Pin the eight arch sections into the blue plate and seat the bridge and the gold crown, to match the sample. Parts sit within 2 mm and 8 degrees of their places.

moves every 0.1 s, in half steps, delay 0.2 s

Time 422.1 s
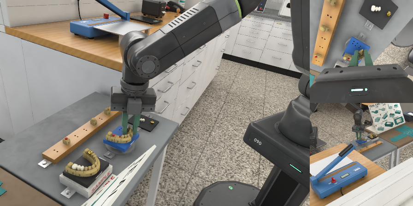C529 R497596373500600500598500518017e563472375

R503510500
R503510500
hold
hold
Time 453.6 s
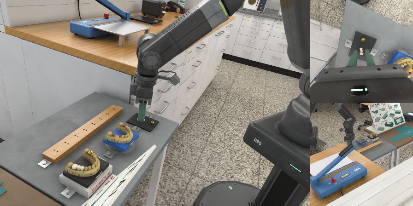C529 R504603404500600500500500400024e560472390

hold
hold
R501498498500500500476
hold
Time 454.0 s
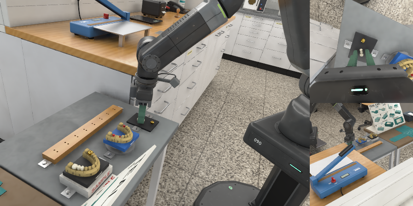C529 R504605404500600500500500400024e560473390

hold
hold
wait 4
R503492500
R501484498
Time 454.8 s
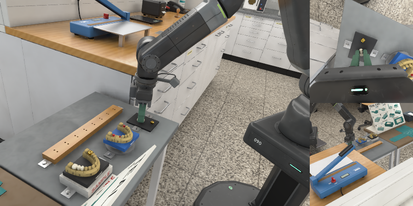C529 R504605404500600500500500400012e560473390

R496474489500502500500
R491464474500504500500
R480454446500508500500
R471448420500510500500
